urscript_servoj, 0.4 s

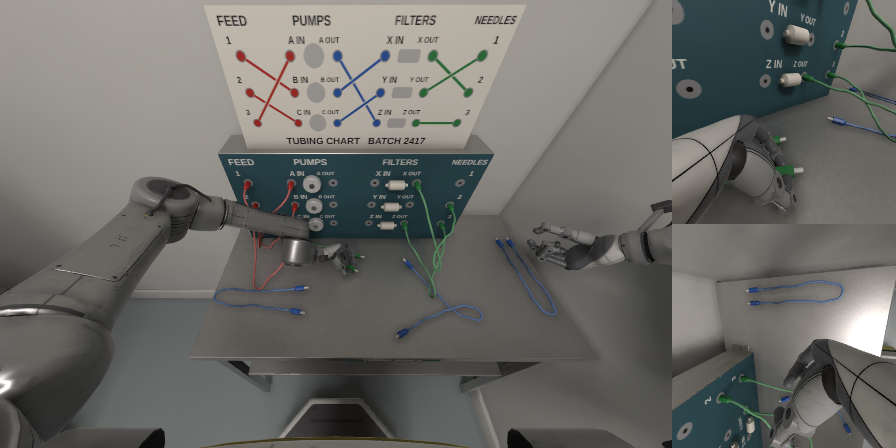R joints -11 63 23 95 -84 74 -65, 508 -499 252, 64 74 -20, -1 -26 -97, 16, tips 16 28 122, 18 74 124, 7 47 80, -11 43 71. L joints 73 32 -106 79 -143 -1 -79, 567 -59 3, -29 -58 -76, -90 44 0, 1, tips 18 -38 122, 19 -63 123, 7 -47 75, -10 -44 67. Torso joints 785. Base. Head 0 46. Camera 135 -3 685, 69 0 -72, 0 -100 0
servoj([-0.1981, 1.0941, 0.4026, 1.6557, -1.4632, 1.2976, -1.1344]) # right
rq_move(215) # right
set_thumb([0.016, 0.028, 0.122]) # right
set_index([0.018, 0.074, 0.124]) # right
set_middle([0.007, 0.047, 0.080]) # right
set_ring([-0.011, 0.043, 0.071]) # right
servoj([1.2713, 0.5546, -1.8435, 1.3829, -2.4907, -0.0187, -1.3848]) # left
rq_move(253) # left
set_thumb([0.018, -0.038, 0.122]) # left
set_index([0.019, -0.063, 0.123]) # left
set_middle([0.007, -0.047, 0.075]) # left
set_ring([-0.010, -0.044, 0.067]) # left
set_torso([0.785])
set_base([0.000, 0.000, 0.0000])
set_head([0.0007, 0.8017])

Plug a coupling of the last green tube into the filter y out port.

servoj([-0.1990, 1.0938, 0.4035, 1.6553, -1.4626, 1.2978, -1.1356]) # right
rq_move(214) # right
set_thumb([0.015, 0.027, 0.122]) # right
set_middle([0.007, 0.047, 0.081]) # right
set_ring([-0.011, 0.043, 0.070]) # right
servoj([1.2961, 0.5479, -1.8387, 1.4005, -2.4747, 0.0036, -1.3774]) # left
rq_move(254) # left
set_thumb([0.019, -0.055, 0.116]) # left
set_index([0.022, -0.046, 0.114]) # left
set_middle([0.007, -0.047, 0.071]) # left
set_ring([-0.010, -0.045, 0.062]) # left
set_base([0.000, 0.000, 0.0004])
